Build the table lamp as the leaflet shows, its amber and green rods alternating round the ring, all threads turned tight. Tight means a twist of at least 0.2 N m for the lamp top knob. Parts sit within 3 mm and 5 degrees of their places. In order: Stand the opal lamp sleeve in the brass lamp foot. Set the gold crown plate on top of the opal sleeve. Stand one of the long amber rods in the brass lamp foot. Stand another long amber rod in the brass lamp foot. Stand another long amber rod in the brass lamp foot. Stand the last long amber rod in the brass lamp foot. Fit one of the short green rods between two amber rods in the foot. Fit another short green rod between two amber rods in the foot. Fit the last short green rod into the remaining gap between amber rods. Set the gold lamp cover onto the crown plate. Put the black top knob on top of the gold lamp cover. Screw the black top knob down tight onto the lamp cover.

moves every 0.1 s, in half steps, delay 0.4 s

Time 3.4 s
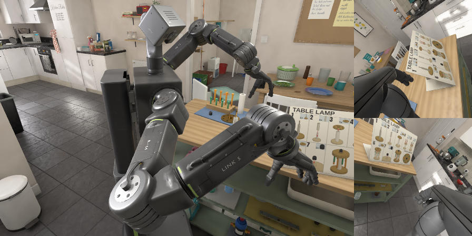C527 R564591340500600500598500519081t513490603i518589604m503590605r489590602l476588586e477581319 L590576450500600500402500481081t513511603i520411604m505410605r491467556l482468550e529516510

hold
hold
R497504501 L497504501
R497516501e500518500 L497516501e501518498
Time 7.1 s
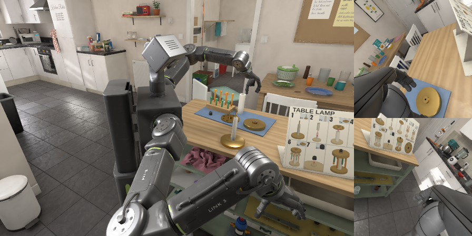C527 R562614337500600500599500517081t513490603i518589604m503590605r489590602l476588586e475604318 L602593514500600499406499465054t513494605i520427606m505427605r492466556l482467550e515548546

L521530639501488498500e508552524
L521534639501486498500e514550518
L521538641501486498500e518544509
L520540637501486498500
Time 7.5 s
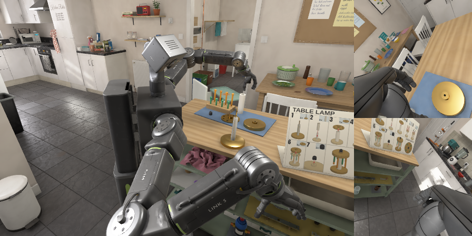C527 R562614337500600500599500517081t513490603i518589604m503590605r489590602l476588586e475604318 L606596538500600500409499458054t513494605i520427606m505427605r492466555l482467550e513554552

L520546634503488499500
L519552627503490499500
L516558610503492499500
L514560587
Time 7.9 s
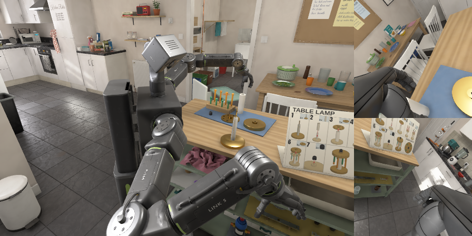C527 R562614338500600500599500517081t513490603i518589604m503590605r489590602l476588586e475604318 L610602562499600499413499451054t513494605i520427606m505427605r492466555l482467550e514562555

L509552555
L505540527501498498500
L502524510
hold
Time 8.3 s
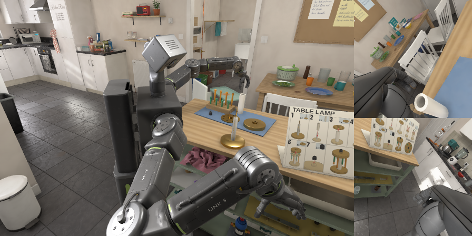C527 R562614338500600500599500517081t513490603i518589604m503590605r489590602l476588586e475604318 L614611584499600499416499446054t513494605i520427606m505427605r492466555l482467550e521571554

hold
hold
hold
hold
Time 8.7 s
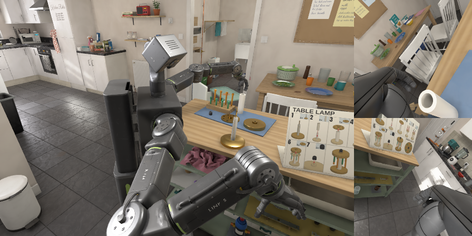C527 R562614338500600500599500517081t513490603i518589604m503590605r489590602l476588586e475604318 L615618591499600500417499445054t513494605i520427606m505427605r492466555l482467550e525577552

hold
L496498498
hold
L496498498
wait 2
L502506496
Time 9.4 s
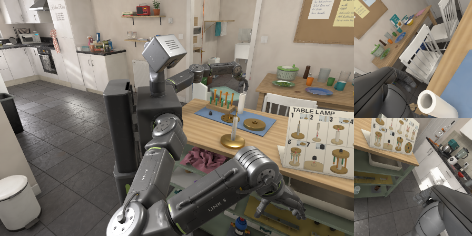C527 R562614338500600500599500517081t513490603i518589604m503590605r489590602l476588586e475604318 L615619591500600500417500444054t513494605i520427606m505427605r492466555l482467550e525577552

L505514494
L506530492
L503544493t500498500i500502500m500503500
L502544496t500496500i500504500m500505500
L498534499t500496500i500504500m500505500
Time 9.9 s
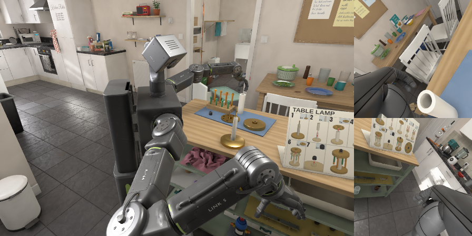C527 R562614338500600500599500517081t513490603i518589604m503590605r489590602l476588586e475604318 L615619591500600500417500444054t513494605i520427606m505427605r492466555l482467550e525577552

L498520499t500496500i500505500m500505500
Lt500496500i500505500m500505500
Lt500496500i500505500m500505500
Lt500496500i500505500m500505500
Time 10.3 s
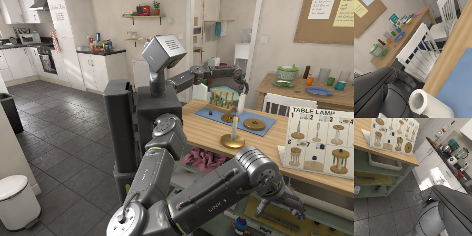C527 R562614338500600500599500517081t513490603i518589604m503590605r489590602l476588586e475604318 L616626589500600500417500444049t513492605i520430606m505430605r492466555l482467550e526580552

L497500501t500496500i500505500m500505500
L497498501t500501500i500506500m500500499
L496490500t500495499i500502499m500502499l500500499
L496476498t500487498i500504499m500505499r500500498l500500498
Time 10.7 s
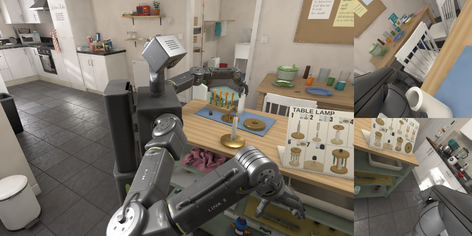C527 R562614338500600500599500517081t513490603i518589604m503590605r489590602l476588586e475604318 L617628589500600500417500444040t513488605i520436606m505436605r492466555l482467550e526581552

L494452490500502500500t501481496i499506498m500508498l501500498e494470499
L489428477501504498500t501487498i499505499m500506498r500500497l501500498
L479410452501512498500t501486498i499508499m500508498l501500498
L470404430500522500500t501484497i499509498m500509497r500500498
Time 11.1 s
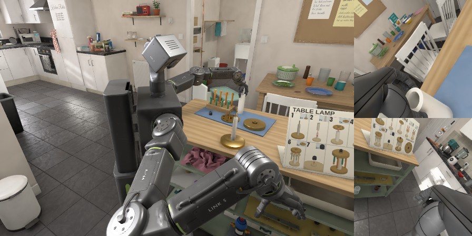C527 R562614338500600500599500517081t513490603i518589604m503590605r489590602l476588586e475604318 L616627589500600500417500444037t513487605i520438605m505437605r492466555l482467550e526580552

L461404410500532500500t501482496i499510498m500510497r500500498l500500498
L458408399499540502500t501481496r500500498l500500498
L455414391499544502500r500500498e446460520
L455418387497546501500t502481496r500500498l500499498e453464515
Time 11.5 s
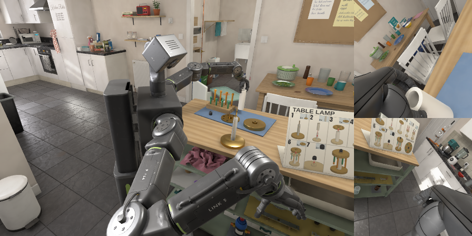C527 R562614338500600500599500517081t513490603i518589604m503590605r489590602l476588586e475604318 L614614583500600500414501449036t513486604i520438605m505438605r492466552l483467547e520572555

L452422383497546501500e459470511
L450426383497548501500e465476508
L450430383499548502500r500499498l500499499e474478503
L451432381499546502500e480478499
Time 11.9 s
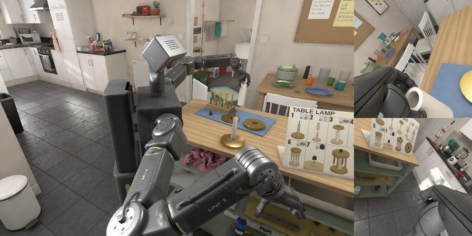C527 R562614338500600500599500517081t513490603i518589604m503590605r489590602l476588586e475604318 L608601568500600501405501468035t513486604i520439605m505438605r492466550l482467545e512566559

L452434379499546502500e487478496
L451436376497546501500e493476492
L451440376497548501500e499476488
L449442375497548501500r500499499l500499499e503474486
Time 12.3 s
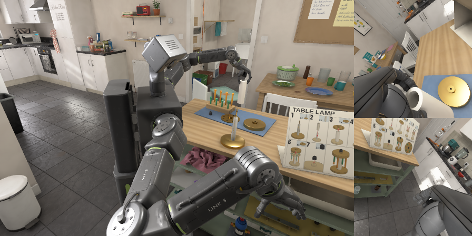C527 R562614338499600500599500517081t513490603i518589604m503590605r489590602l476588586e475604318 L601589548500600501400500494035t513486604i520439605m505438605r492466548l482466544e505562560

L449446375499546502500
L448450373499546502500
L448458373499542502500
L450466378497538501500e515474474
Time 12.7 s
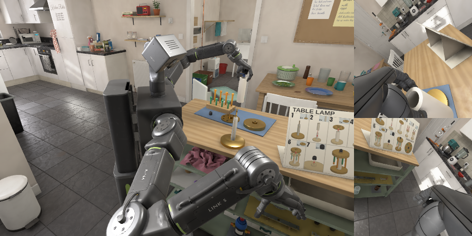C527 R562614338500600500599500517081t513490603i518589604m503590605r489590602l476588586e475604318 L593579528500600500402500521035t513486604i520439605m505438605r492466547l482466543e504558559

L456482394498528499500
L462496413498518499500
L474510443
L484518468
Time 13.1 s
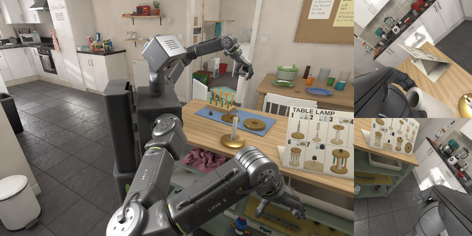C527 R562614337499600500599500517081t513490603i518589604m503590605r489590602l476588586e475604318 L584571504500600501412499547035t513486604i520439605m505438605r492465547l482465542e506552555

L493516488
hold
hold
hold
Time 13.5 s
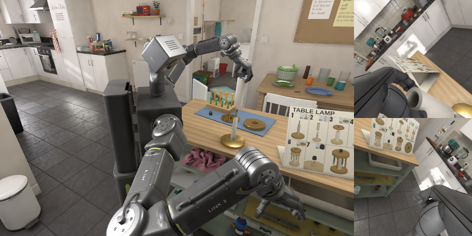C527 R562614337500600500599500517081t513490603i518589604m503590605r489590602l476588586e475604318 L579571492500600501416500554035t513486604i520439605m505438605r492465547l482465542e507550553

hold
hold
hold
L496498503
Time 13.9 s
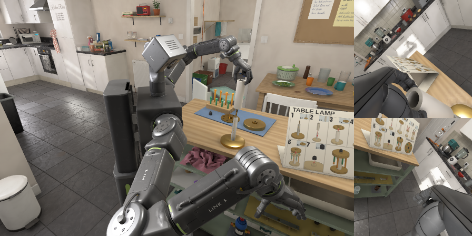C527 R562614337500600500599500517081t513490603i518589604m503590605r489590602l476588586e475604318 L579573492500600500416500554035t513486604i520439605m505438605r492465547l482465542e507551553

hold
L496498503
hold
hold
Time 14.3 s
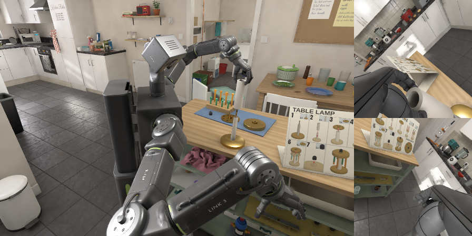C527 R562614337500600500599500517081t513490603i518589604m503590605r489590602l476588586e475604318 L579573492500600500416500554035t513486604i520439605m505438605r492465547l482465542e507551553

L496506503
L497516501
L496532500
L496546500
L496554500503500499500
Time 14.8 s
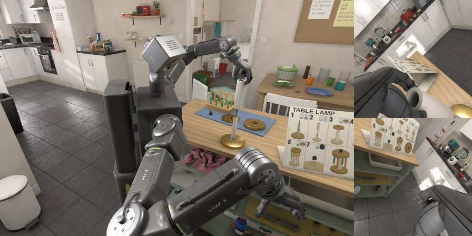C527 R562614337500600500599500517081t513490603i518589604m503590605r489590602l476588586e475604318 L579573492500600500416500554035t513486604i520439605m505438605r492465547l482465542e507551553

L497552501e498512508
L496542500
L496532500
L496526500
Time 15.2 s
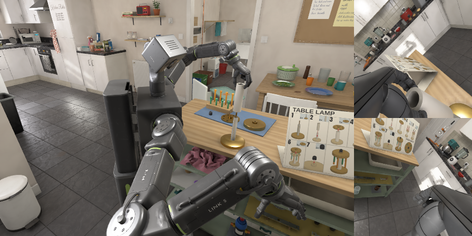C527 R562614337500600500599500517081t513490603i518589604m503590605r489590602l476588586e475604318 L579579491500600500416500554035t513486604i520439605m505438605r492465547l482465542e507553555

L497524501
L499522502
L497518501
L497510501
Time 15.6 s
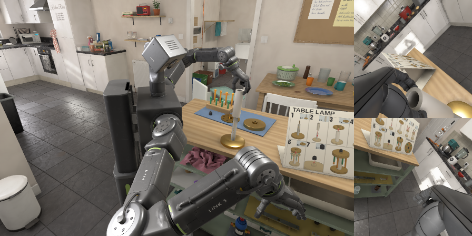C527 R562614337500600500599500517081t513490603i518589604m503590605r489590602l476588586e475604318 L578587491501600501416500554035t513486604i520439605m505438605r492465547l482465542e507555556

hold
hold
hold
L497508501
